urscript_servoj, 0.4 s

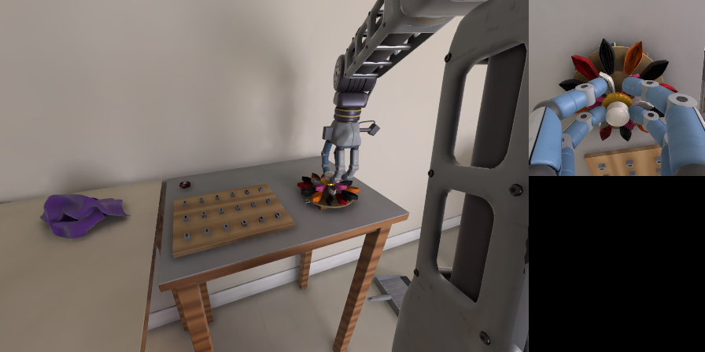R joints 24 12 101 0 67 166, 759 -200 71, 1 -1 -100, -98 18 -1, 15, tips 18 -17 145, 18 14 144, -18 20 146, -18 -19 146. Torso joints 125. Base. Head -19 28. Camera 327 160 344, 83 -29 -47, -33 -94 0
servoj([0.4197, 0.2050, 1.7648, -0.0024, 1.1612, 2.9002])
rq_move(225)
set_thumb([0.018, -0.017, 0.145])
set_index([0.018, 0.014, 0.144])
set_middle([-0.018, 0.020, 0.146])
set_ring([-0.018, -0.019, 0.146])
set_torso([0.125])
set_base([0.000, 0.000, 0.0000])
set_head([-0.3340, 0.4887])

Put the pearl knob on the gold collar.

rq_move(255)
set_thumb([0.018, -0.011, 0.143])
set_index([0.018, 0.007, 0.142])
set_middle([-0.018, 0.005, 0.141])
set_ring([-0.018, -0.005, 0.141])
set_base([0.000, 0.000, -0.0002])
